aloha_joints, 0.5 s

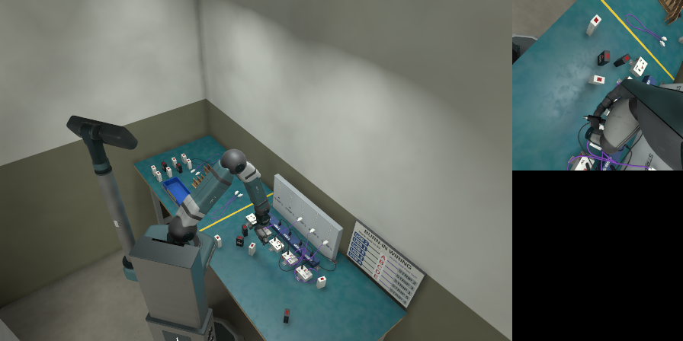R joints 44 39 124 13 -87, 314 -290 179, -40 -45 -80, 62 51 -60, 1, tips 18 33 108, 19 53 110, 7 45 62. Torso joints 819. Base. Camera -802 -495 1617, 74 17 -65, 23 -97 1
[0.766, 0.683, 2.160, 0.220, -1.512, 0.01, 0.018, 0.033, 0.108, 0.019, 0.053, 0.110, 0.007, 0.045, 0.062, 0.819, 0.000, 0.000, 0.000]

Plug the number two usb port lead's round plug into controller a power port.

[0.754, 0.593, 2.276, -0.105, -1.309, 0.00, 0.019, 0.046, 0.100, 0.023, 0.036, 0.097, 0.007, 0.045, 0.062, 0.819, 0.000, 0.000, 0.000]
